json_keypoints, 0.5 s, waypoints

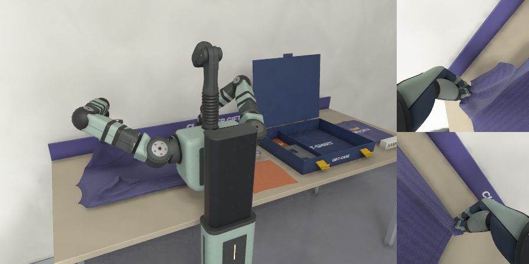R 546 -148 59, -1 1 -100, 100 -1 -1, 0, tips 11 33 106, 18 42 106, 2 42 106, -11 38 102. L 561 343 163, -1 0 -100, -100 0 1, 0, tips 12 -34 105, 17 -43 106, 1 -41 105, -11 -38 102. Base. Camera -909 491 813, 84 -38 -40, -42 -91 -1
{"right": {"points": [546.6, -149.2, 178.7, 535.8, -148.3, 58.7, 555.8, -148.4, 58.6], "thumb": [10.9, 32.8, 105.6], "index": [18.1, 42.5, 105.6], "middle": [1.8, 42.5, 105.9], "ring": [-10.5, 38.4, 102.5]}, "left": {"points": [562.1, 343.3, 282.7, 551.2, 343.4, 162.8, 571.2, 343.3, 162.6], "thumb": [11.6, -33.8, 105.3], "index": [17.2, -43.5, 105.9], "middle": [1.5, -41.1, 105.3], "ring": [-10.7, -38.4, 101.7]}, "base": [0.0, 0.0, 0.000]}

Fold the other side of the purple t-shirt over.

{"right": {"points": [545.6, -149.6, 178.5, 534.7, -148.7, 58.6, 554.7, -148.9, 58.4], "thumb": [16.9, 67.1, 88.1], "index": [15.4, 21.9, 95.7], "middle": [4.0, 32.4, 100.3], "ring": [-10.4, 38.0, 102.3]}, "left": {"points": [560.0, 344.0, 283.1, 548.6, 344.1, 163.2, 568.7, 344.1, 163.0], "thumb": [16.3, -66.0, 88.5], "index": [16.1, -24.3, 96.7], "middle": [3.9, -33.1, 100.7], "ring": [-10.7, -38.2, 101.7]}, "base": [-0.1, 0.0, 0.000]}
